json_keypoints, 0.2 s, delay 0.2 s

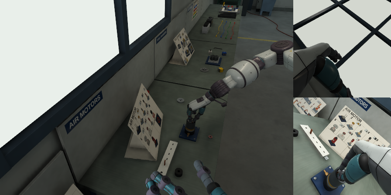R 649 -281 135, 13 1 -99, 89 44 12, 0, tips 21 45 153, 25 70 155, 9 55 80. L 570 455 601, 79 -59 17, -50 -77 -39, 119, tips 21 14 152, 30 -130 154, 6 -130 154. Base. Camera 525 738 1003, 32 -75 -58, -93 -37 -2
{"right": {"points": [633.4, -282.6, 253.6, 639.7, -285.6, 133.4, 657.5, -276.8, 135.8], "thumb": [21.2, 45.0, 153.3], "index": [24.6, 70.2, 155.2], "middle": [9.0, 54.9, 79.6]}, "left": {"points": [475.4, 525.6, 579.8, 535.2, 400.7, 573.5, 604.4, 508.4, 627.7], "thumb": [21.4, 13.5, 151.9], "index": [29.9, -129.6, 153.6], "middle": [5.8, -130.1, 154.5]}, "base": [0.0, 0.0, 0.000]}

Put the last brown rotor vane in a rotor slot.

{"right": {"points": [633.4, -282.6, 253.6, 638.4, -286.3, 133.2, 658.9, -276.1, 135.9], "thumb": [21.3, 40.9, 153.3], "index": [23.6, 75.1, 155.3], "middle": [9.0, 54.4, 91.5]}, "left": {"points": [475.6, 525.6, 580.0, 535.4, 400.7, 573.8, 604.5, 508.4, 628.0]}, "base": [-0.1, -0.1, 0.000]}
